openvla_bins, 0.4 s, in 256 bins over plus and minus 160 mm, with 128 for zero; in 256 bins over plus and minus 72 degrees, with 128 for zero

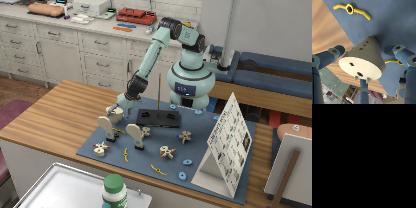R -217 47 1630, -52 58 62, 9 77 -64, 81, tips 0 -48 147, 42 24 147, -42 24 147. Base. Camera 1054, 3 -82 -57

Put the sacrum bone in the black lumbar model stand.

128 128 128 128 128 128 89 128 141 125 112 119 124 143 119 123 128 128 128
